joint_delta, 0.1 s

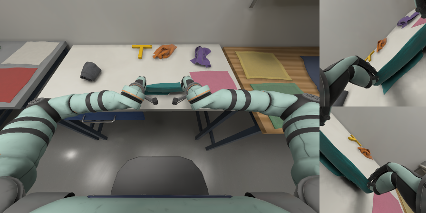R joints 64 53 -67 128 44 -105 121, 509 -121 883, 35 0 -94, 94 0 35, 0, tips 14 36 102, 18 48 104, 3 48 104. L joints 62 43 -63 124 44 -112 119, 510 80 881, 35 0 -94, -94 0 -35, 0, tips 14 -35 102, 18 -48 104, 4 -49 104. Torso joints 202. Base. Head 0 50. Camera 159 0 1305, 50 0 -87, 0 -100 0

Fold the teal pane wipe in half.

R541508528472588518462500t501508497i499493497m500498499 L536502537472585504468499t500491496i499508497m500502499 B500500500
